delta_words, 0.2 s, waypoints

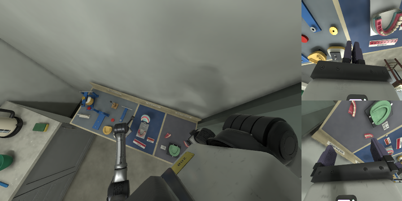R 289 739 6, 0 100 0, -76 0 -65, 94. L -189 864 70, 5 100 5, 71 0 -70, 6. Base. Camera 961, 0 94 35, 100 0 0

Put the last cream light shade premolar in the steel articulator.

R right 0 L left 7 up 5 near 8 ccw 24 close 6 B500500500
